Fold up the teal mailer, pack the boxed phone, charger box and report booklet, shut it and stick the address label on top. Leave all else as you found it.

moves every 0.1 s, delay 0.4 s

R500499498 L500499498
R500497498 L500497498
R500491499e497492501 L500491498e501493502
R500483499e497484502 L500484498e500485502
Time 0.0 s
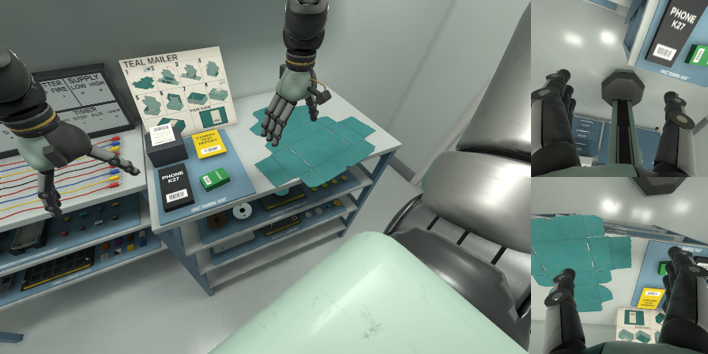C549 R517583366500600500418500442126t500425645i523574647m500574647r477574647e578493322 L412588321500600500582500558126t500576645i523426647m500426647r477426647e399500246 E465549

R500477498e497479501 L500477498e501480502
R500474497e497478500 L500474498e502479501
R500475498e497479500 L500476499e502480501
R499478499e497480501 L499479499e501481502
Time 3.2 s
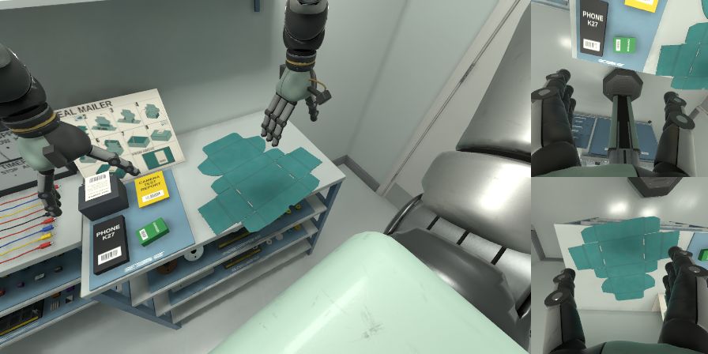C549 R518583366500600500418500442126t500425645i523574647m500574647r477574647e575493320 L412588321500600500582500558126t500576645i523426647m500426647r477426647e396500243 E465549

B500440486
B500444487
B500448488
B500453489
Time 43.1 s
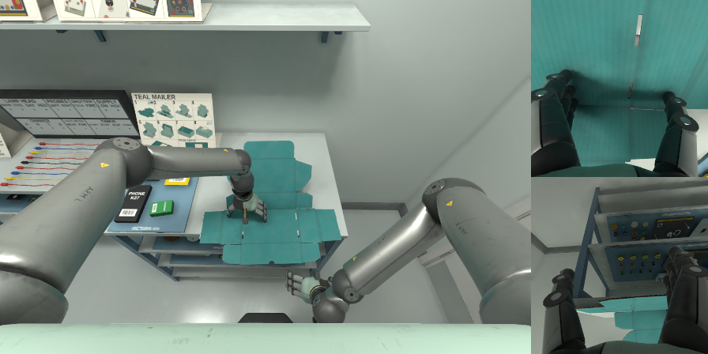C552 R538704295500588548400500501126t500424645i523574646m500574646r477574646e593592305 L483693352502600501400502499126t500573645i523429647m500429647r477430647e432578318 E500552

R498476508491500501500e541506468 Lt500498501
R499474509489500501500r500501500e529509470
R500475511487501500500e513507485 Li500502500
R501475515486502500500r500504499 Lt500497500
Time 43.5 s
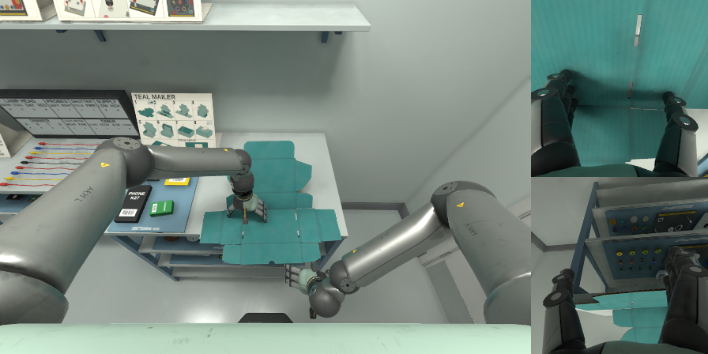C552 R537701301501588547400500501126t500424645i523574646m500574646r477574646e597592303 L483693352502600501400502500126t500573645i523429647m500429647r477429647e432578318 E500552

R500475520485502500500e493485516 Lm500501500
R500477525484502499500e491478523 Li500503501r500500499
R500481530484502499500r500503499e489478522 Lt500497501
R500487533486502500500e488475522 Lm500502501r500501500
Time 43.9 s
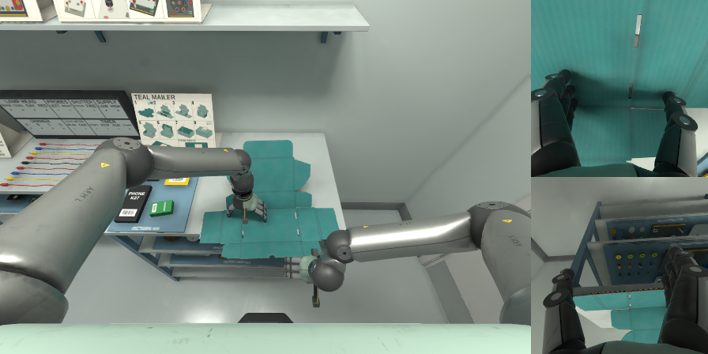C552 R537691304499595531400500499126t500424645i523574646m500574646r477572647e609595293 L483693353501600501400501500126t500573645i523428646m500429647r477429647e431578318 E500552

R500495536490502500500e486479520 Li500503502
R500503536493502499500 Lm500503501r500502501
R500512532 Lt500496502
R500518527r500497501 Li500504502
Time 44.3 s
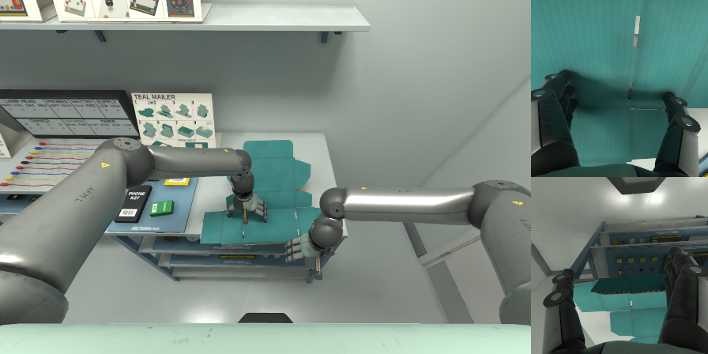C552 R538682313500600508400500500126t500424645i523574646m500574646r477576646e607587299 L483693353501600501400501500126t500573644i523429646m500428646r477429646e432578318 E500552

R500520520r500495501 Lm500503501
R500517513r500494502
Rr500492503 Li500504501
R498505501r500489505 Li500504501
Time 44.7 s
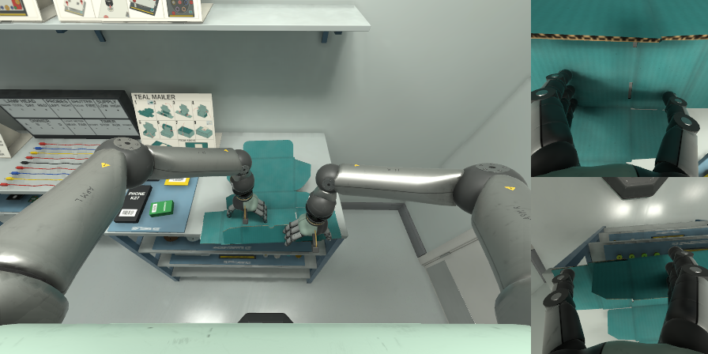C552 R538685327499600500400499501126t500424645i523574646m500574646r477579645e602582305 L483693352501600501400501500126t500573645i523429647m500429646r477429646e432578318 E500552

R497491489r500487506
R498482475r500486506
R501483462r500488505
R506491456t500497498i500504498m500504498r500496501e510498495 Lm500501501
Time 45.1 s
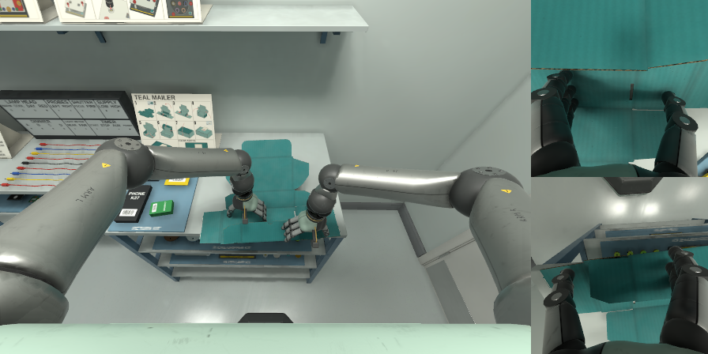C552 R538688331496600501400496499126t500424645i523574646m500574646r477582643e601584306 L483693353501600501400501500124t500572645i523429647m500430647r477430647e432579319 E500552

R512501458t500494496i500507496m500507496r500506497 Li500504501e507502500
R522508467499500500500t500492495i500509495m500509495r500513493
R533512481499500501500t500493496r500513493 L499507497r500500501
R541513493500500502500 Lt500498500
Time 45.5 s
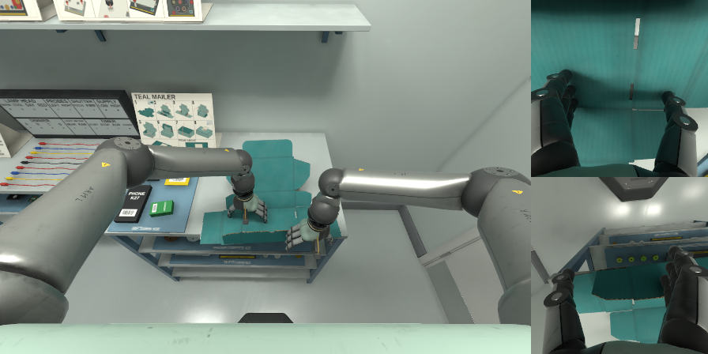C552 R538682318499600501400499501126t500424645i523574646m500574646r477569649e604583303 L484693352501600501400501501124t500572645i523429647m500430647r477430647e432578318 E500552

R544513499r500505498
R539511500500500501500
R527507500500500501500 Lm500501500
R515504500500500501500 Lr500500499
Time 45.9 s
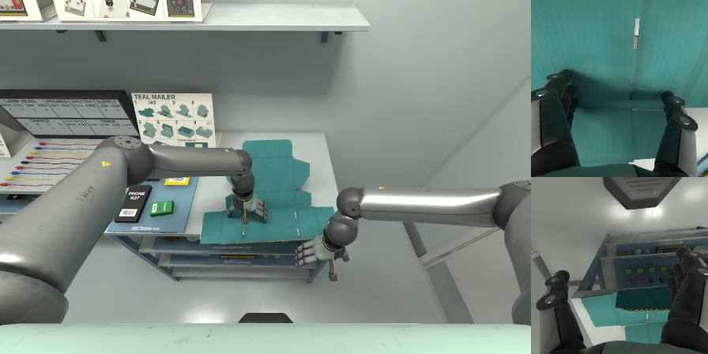C552 R550686307499600500400499501126t500417640i523582642m500582642r477580643e614583296 L484693352501600501400501501124t500572645i523430647m500430647r477430647e432578318 E500552

R506502500
hold
hold
R503498520500497499500
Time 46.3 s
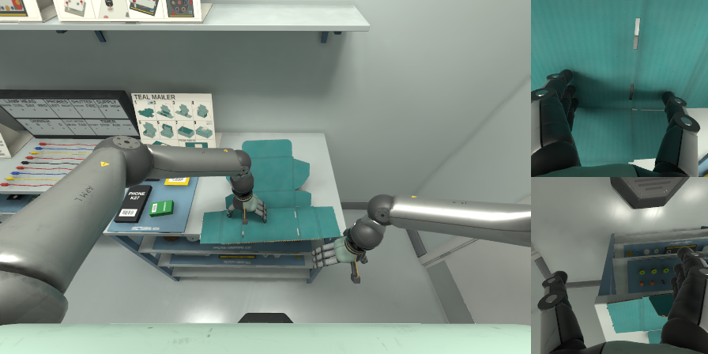C552 R564690307497600500400497501126t500415639i523583641m500583641r477583641e625580284 L483693352502600501400502501124t500572645i523430647m500430647r477430647e431578318 E500552

R507498540500494498500e488495519
R501498546500495499500e483496524 Lt500498501
R493499541500498499500
R485500537 Li500503501r500499500
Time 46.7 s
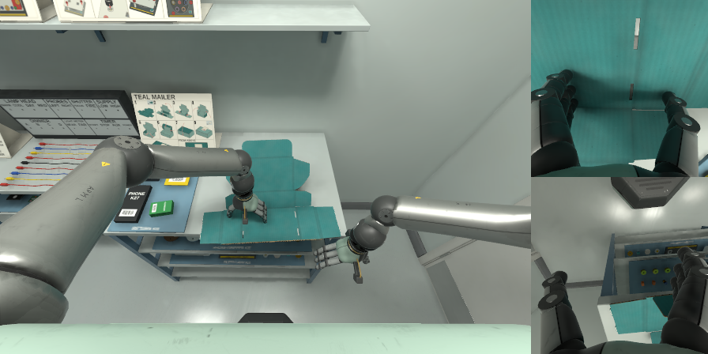C552 R566690308497600500400497500126t500415639i523583641m500583641r477583641e627580283 L483693352501600501400501501125t500572645i523430647m500430647r477430646e432578318 E500552

R478500536
R475501535 Lt500497501
R474502531 Lm500500501
R471500522r500501499 Lt500497501
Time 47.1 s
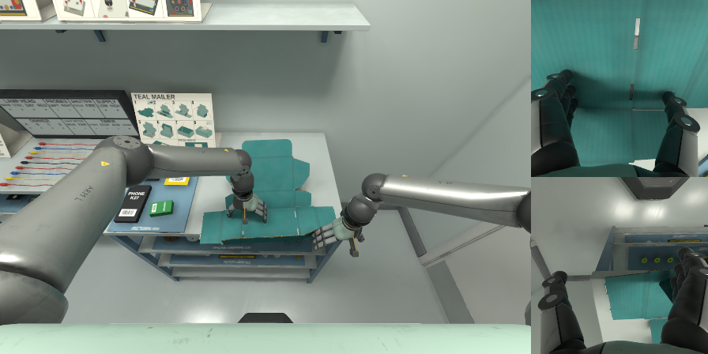C552 R565690327498600500400498495126t500415639i523583641m500583641r477583642e620579291 L483693352501600501400501501125t500572645i523430647m500430647r477430646e432577318 E500552

R468498512 Lt500498502
R468500500
R472503489e483506507 Lr500500501
R480505483i500503498e491504503 Li500502501
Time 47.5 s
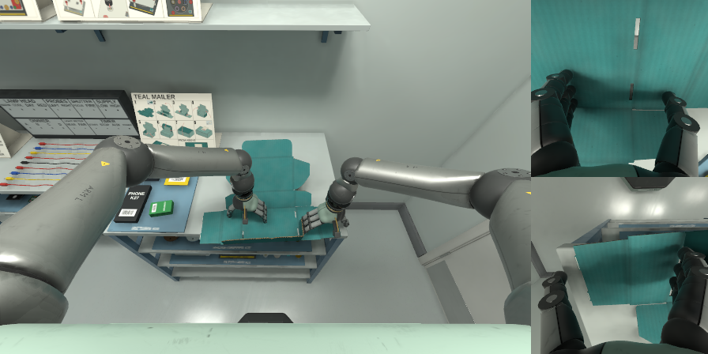C552 R555691341498600500400498495126t500415639i523582642m500583641r477582642e608581301 L483693352501600501400501501125t500572645i523430646m500430647r477429646e432577318 E500552

R487506483i500503498 Lm500500499
R495504489i500503499 Lt500498500r500501500
R501500497500501500500 Lt500497501m500501500
R516495506500507500500 Lt500492502i500505501m500504501r500504501
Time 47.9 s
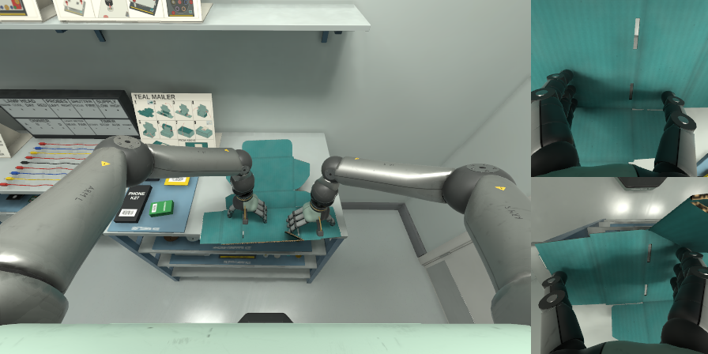C552 R542691340498600500400498495126t500415639i523581642m500583641r477583641e599584306 L483693352501600501400501501124t500572646i523430647m500430647r477429647e432578318 E500552

R530492512500513500500 Lt500489503i500506502m500506502r500506502
R536493507500516500500 Lt500491503i500505502m500505502r500505502
R536496500499517500500i500498500 Lt500493502i500504501m500504501r500504501
R534498504499517501500i500498501 Lt500495501i500503501m500503501r500503501
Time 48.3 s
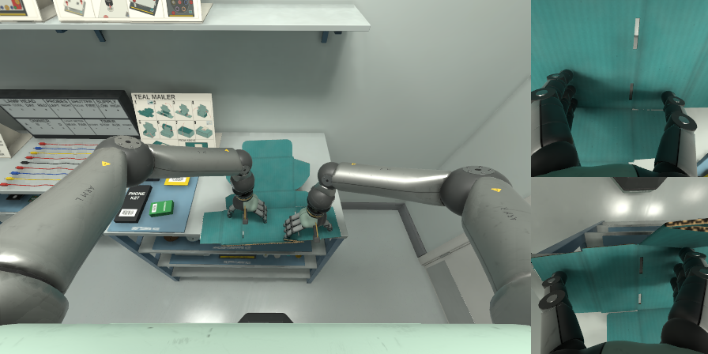C552 R541692337498600500400498497126t500415639i523585641m500583641r477583641e598585306 L484693352501600501400501501124t500572646i523430647m500430646r477429647e432577318 E500552

R531499513500517501500 Lt500496501i500502501m500502501
R529500518500517501500 Lt500497501r500502501
R527500520499517502500 Lt500498501i500501501m500501501
R522500522499518502500 Lm500501500r500501500
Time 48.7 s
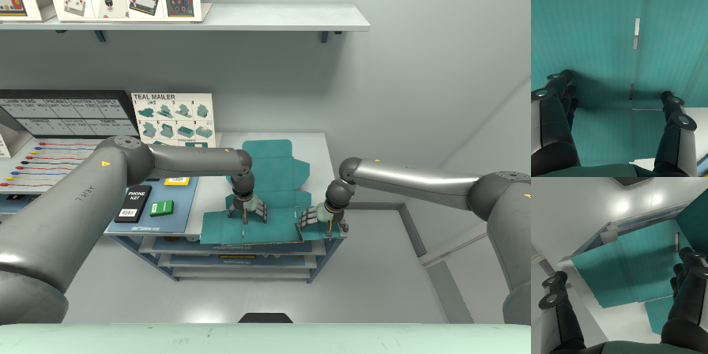C552 R557690339498600500402498522126t500415639i523584641m500583641r477583641e607583301 L483693352501600501400501501123t500571646i523430647m500430647r477430647e432577318 E500552

R516500524499517502500 Lt500499500
R507500526499517502500e486500511 Lt500498500i500501500
R501500529499515502500
R496500539500509502500
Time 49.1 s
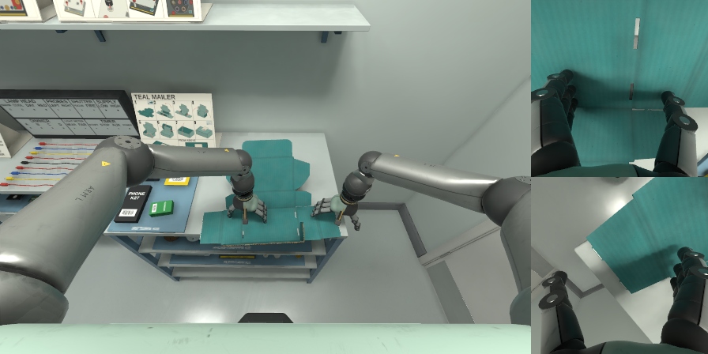C552 R570690347495600500412496547126t500415639i523583642m500583641r477583641e612582297 L483693352501600501400501501123t500571646i523430647m500430647r477429647e432577318 E500552

R493500543 Lt500498501
R484499530 Lt500499501i500500501m500500501
R477499511
R484500486
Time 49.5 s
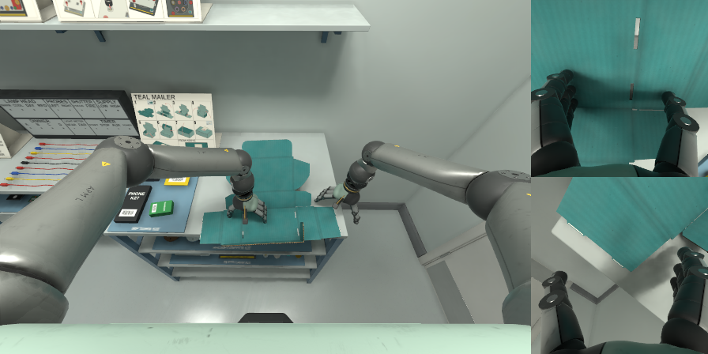C552 R572691360491600499425494566126t500415639i523583642m500583641r477583641e607582301 L483693352501600501400501501124t500572645i523430647m500430646r477429647e432578318 E500552

R494499470
R501499476 Li500501500
R500500490500500500500 Lt500498500i500502500m500502500
Lt500497501r500502501
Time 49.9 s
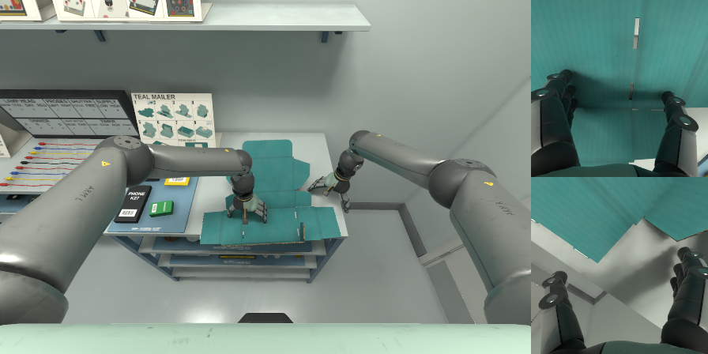C552 R565690370491600499426493567126t500415639i523583642m500583641r477583641e593584308 L484693352501600501400501501124t500572645i523430647m500430647r477429647e432577317 E500552

R498500499i500498501
Ri500498501 Lt500497501
Ri500498501 Lt500498501i500501501m500501501
hold
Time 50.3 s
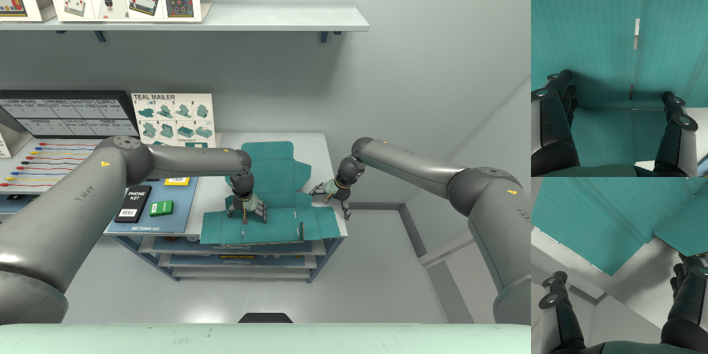C552 R565690363491600500426493567126t500415639i523584641m500583641r477583641e601584304 L483693352501600501400501501124t500572645i523430647m500430647r477429647e431578318 E500552

R499500497 Lr500501500
R495500484500499499500 Lt500499500
R490500470500497499500i500498500
R485497471500492499500e510498494
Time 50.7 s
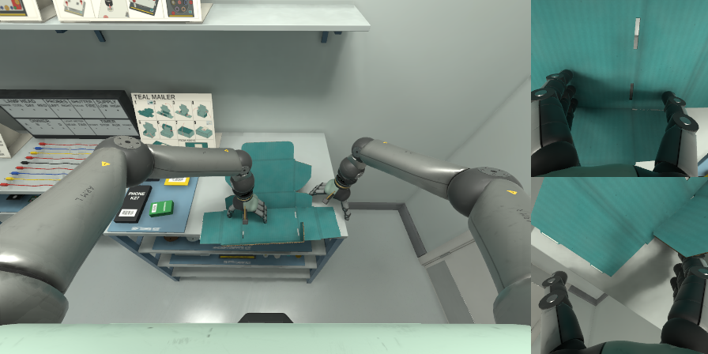C552 R565690362491600500426493567126t500415639i523584641m500583641r477583641e601584304 L483693352501600501400501501124t500572645i523430647m500430647r477429647e432578318 E500552

R481493481501488499500i500498500e502495501
R479490490501485498500
R480490495501483497500
R482494496501481497500i500502500
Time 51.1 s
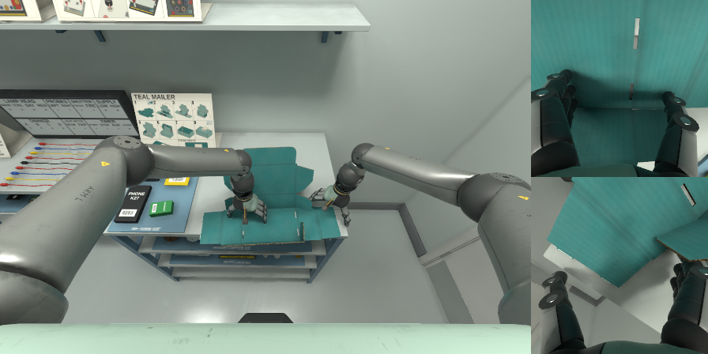C552 R562690354491600500424494565126t500415639i523582642m500583641r477583641e605585301 L483693352501600501400501501124t500572645i523430647m500430647r477429646e432577318 E500552

R485500495501481497500
R486504495501482498500i500503499 Lm500501500
R486504496501482498500
R485502501500482499500
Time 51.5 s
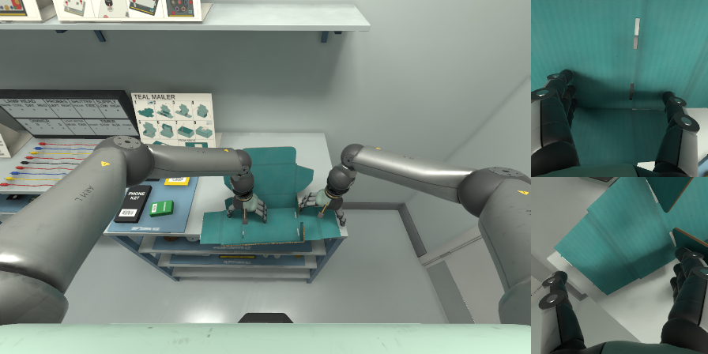C552 R554687350495600500411495545126t500415639i523580642m500583641r477583641e604583303 L483693352501600501400501501124t500572645i523430647m500430647r477430646e432577318 E500552

R483501507500482499500
R482502513500483500500
R483505517501486500500r500503499
R487509516501492500500
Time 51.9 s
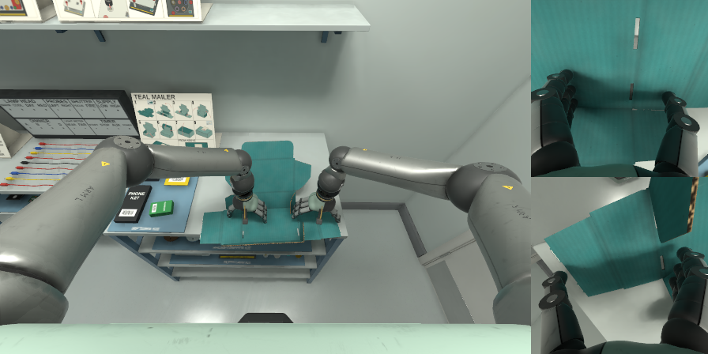C552 R548688349498600500402498518126t500415639i523583641m500583641r477581642e600582306 L483693352501600501400501501124t500572645i523430647m500430647r477429646e432577318 E500552

R490509513r500503499
R495506507
R501501500
R516493491e516493497
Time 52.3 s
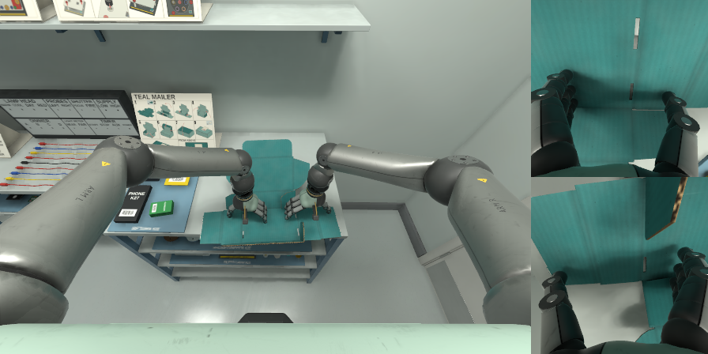C552 R541690354498600500400498495126t500415639i523583641m500583641r477582642e591582310 L484693352501600500400501501125t500572645i523430647m500430647r477429646e432577318 E500552

R531486484t500501501i500499501m500499501r500496502
R538482486t500505503i500496503m500495503r500492504
R535479491499500499500t500508505i500492505m500491505r500489506
R524469495t500511505i500490505m500489505r500488505
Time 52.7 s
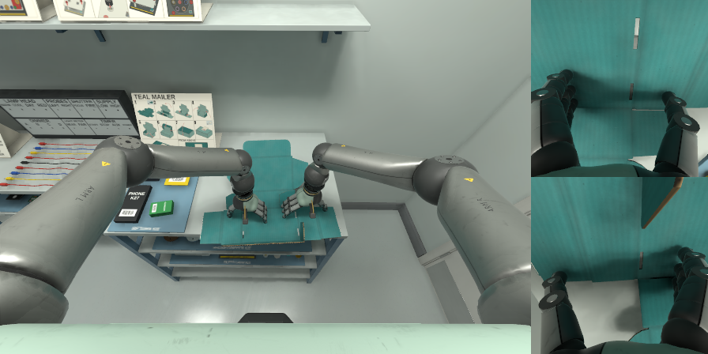C552 R540692356498600500400498494126t500415639i523583641m500583641r477585641e587584311 L484693352501600500400501501125t500572645i523430647m500430646r477429646e432577318 E500552

R509461497500500499500t500504502i500498501m500498501r500499501
R493462497500501499500t500514505i500493502m500494502r500494502
R481469495t500498500i500499501m500500501r500497501
R467480494499500499500t500500501i500497501m500496501r500496501e480487516
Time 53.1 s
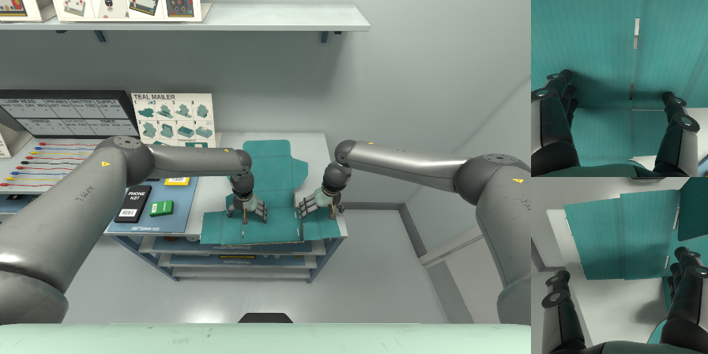C552 R555683351499600500400499495126t500419642i523579644m500578644r477577645e601578307 L483693352501600500400501501125t500572645i523430647m500430646r477429646e432578318 E500552

R457490494t500499499i500497500e471486520
R454499494t500507503i500494502m500495502r500496501
R457506495t500522506i500487503m500489503r500489503
R468508496t500501500i500501500m500500499r500500499
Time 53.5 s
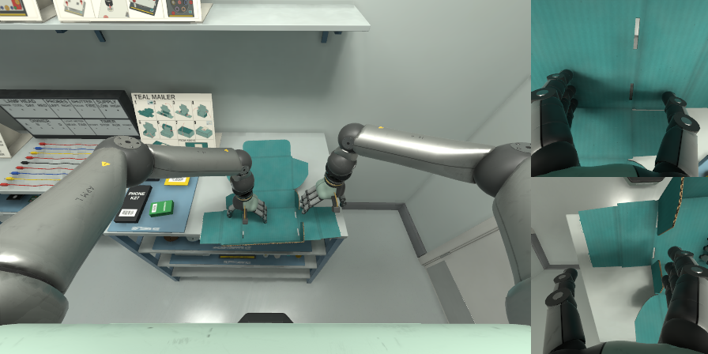C552 R551668350499600501400499495126t500426646i523573646m500573647r477571647e605571306 L483693352501600500400501501125t500572645i523430647m500430646r477429646e432578318 E500552

R479506497t500505501i500498500m500498500r500499500
R491503498t500512502i500494501m500495501r500495501
R498501499t500494497i500503499m500504499r500504499
hold
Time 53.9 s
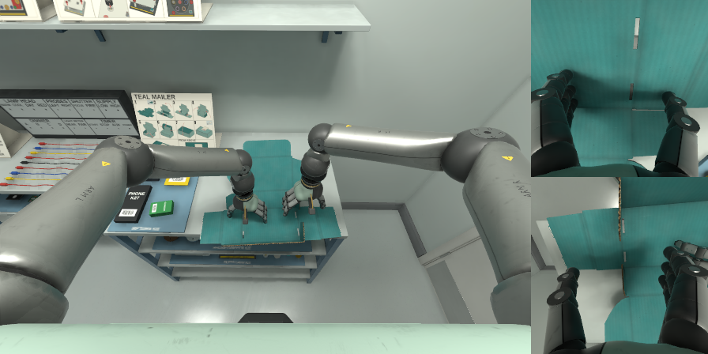C552 R533669347500600500400500495114t500434649i523565649m500566649r477565649e593569314 L484693352501600500400501501125t500572645i523430647m500430646r477429646e433577318 E500552

hold
hold
hold
hold
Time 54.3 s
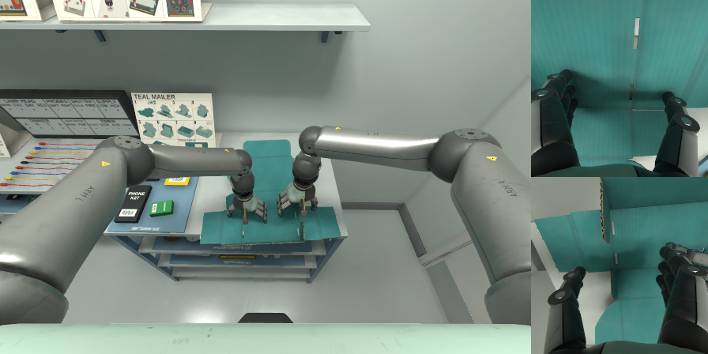C552 R529670347500600500400500495111t500437649i523565648m500566648r477565648e588571315 L484693352501600500400501501125t500572645i523430647m500430646r477429646e432577318 E500552

hold
R501499500
hold
hold
hold
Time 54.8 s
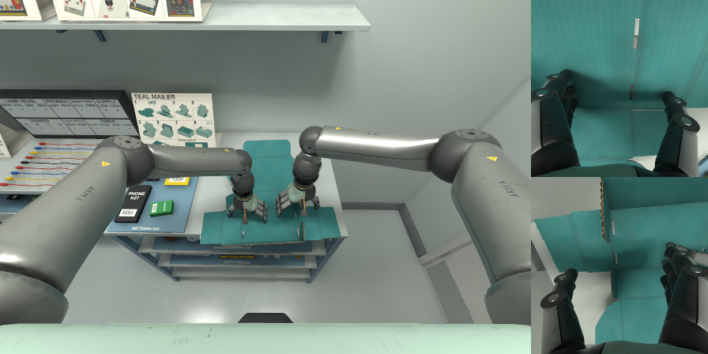C552 R529670347500600500400500495124t500428645i523570647m500570647r477570647e588571315 L484693352501600500400501501125t500572645i523430647m500430646r477429646e432577318 E500552

R499518499
R498535499
R498541498
R498536499
R499527499501500500500
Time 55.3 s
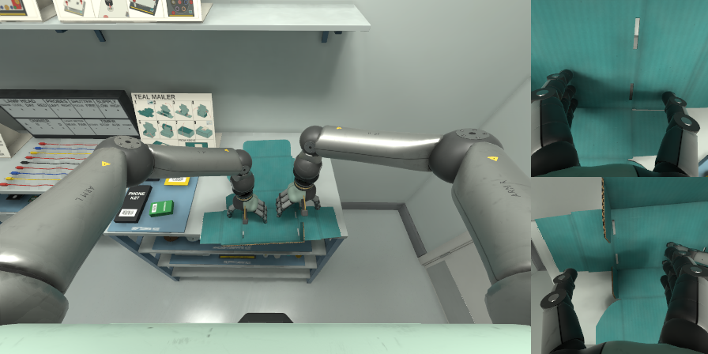C552 R529670347500600500400500495125t500428645i523570647m500570647r477570647e588571315 L484693352501600500400501501125t500572645i523430647m500430646r477429646e432577318 E500552

R499518499
R499512500
R500511499 L499503496
R500511500e494503500 L499487496
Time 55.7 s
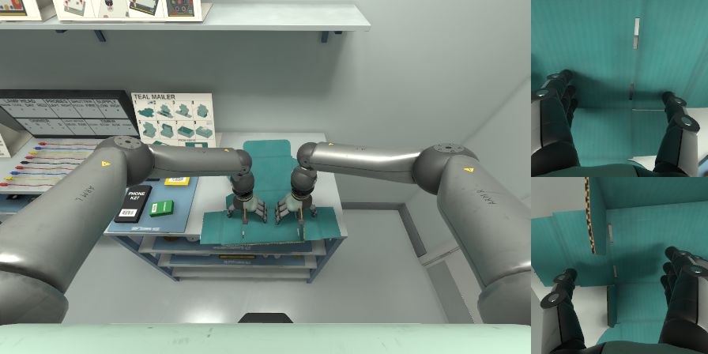C552 R529686347500600499400500495125t500428645i523570647m500570647r477570647e584580314 L484693352501600500400501501125t500572645i523430647m500430646r477429646e432577318 E500552

R500510499 L498466496i500501500
L495448498t500501500i500499499m500499500r500499500
R500508498500501499500 L488446495t500502500i500498499m500498500r500498500e476465503
R500508495500502499500t500501500 L476459488t500506499i500494499m500494499r500495499
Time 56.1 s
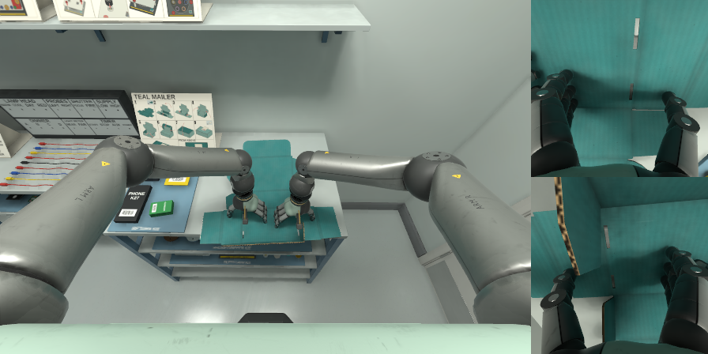C552 R529693347500600500400500495125t500428645i523570647m500570647r477570647e582583313 L484693352501600501400501501124t500572645i523429647m500430646r477429646e432577318 E500552

R500508491500504499500 L462474478t500508497i500491497m500492497r500492497
R500508487500505499500 L453486471499500500500t500510495i500490495m500490495r500490495
R500508485500505499500t500503501m500499500 L449492468t500509496i500492496m500492496
R500508486500504499500i500501500 L449495465t500506497e451492476
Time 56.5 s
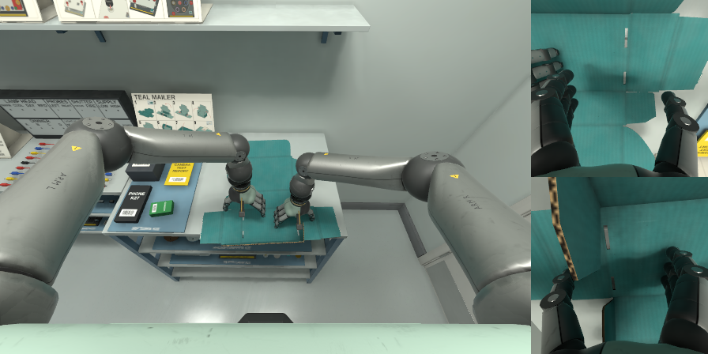C552 R528693348499600500400499495126t500427645i523570647m500571647r477570647e582583314 L481674350500600501400500501125t500572645i523430647m500429647r477429646e424566320 E500552

R501508489499503499500 L455498462
Rt500504502m500499500 L469505454499500499500t500501499m500499499
L481512448499500498500r500499500
Rt500504502r500499500 L488516447500500498500e476511478
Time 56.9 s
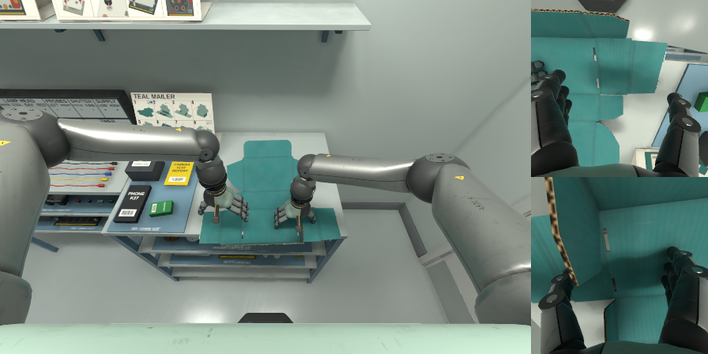C552 R528693345499600501400499500126t500426644i523570647m500571647r477571647e584584312 L462666338500600501400500501126t500581642i523420643m500420643r477420643e402559312 E500552

Rt500505502 L491521451500500498500e483514481
L495533471e495519491
Ri500499500 L497543491e504525498
Ri500499500r500498501 L499537501e507522501
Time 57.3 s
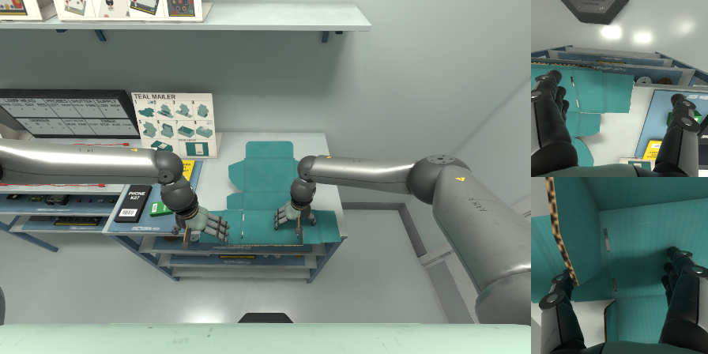C552 R529693344499600500400499503126t500426644i523571647m500571646r477571646e585584312 L448669320502600500400502501126t500584640i523417642m500418642r477418641e385560301 E500552

Rt500505502m500498501 L500524502e505514501
L500511501
Rr500497501
Rt500506502i500498501
